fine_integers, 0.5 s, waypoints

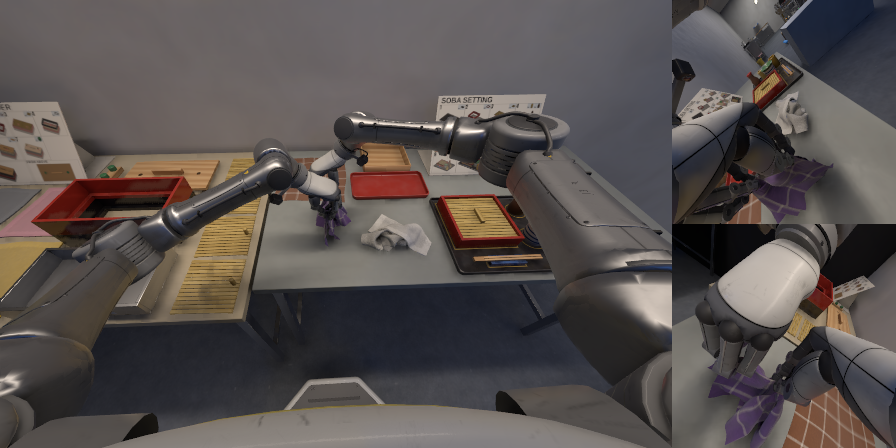R 680 2 946, -6 -4 -100, 0 100 -4, 0, tips 17 42 133, 25 52 135, 5 50 135, -11 51 132. L 597 -3 946, 9 -6 -99, 1 100 -6, 0, tips 18 -45 134, 24 -57 135, 5 -56 136, -11 -51 132. Base. Head -3 50. Camera 135 -5 1458, 64 -3 -77, -5 -100 0
67964,170,94590,8,-30854,552,0,1714,4157,13334,2499,5243,13517,480,5036,13509,-1141,5117,13153,59660,-311,94599,63,30519,-937,0,1769,-4514,13364,2439,-5678,13517,494,-5572,13567,-1134,-5118,13157,0,0,0,-513,8730

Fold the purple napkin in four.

67953,6998,91919,102,-30801,2478,57,1979,6966,11973,2008,3506,12673,531,4160,12958,-1142,5114,13155,59536,6543,91851,213,30276,-4092,0,2069,-7314,11968,2159,-4075,12765,533,-4579,13055,-1134,-5111,13158,4,22,-1,-497,8729
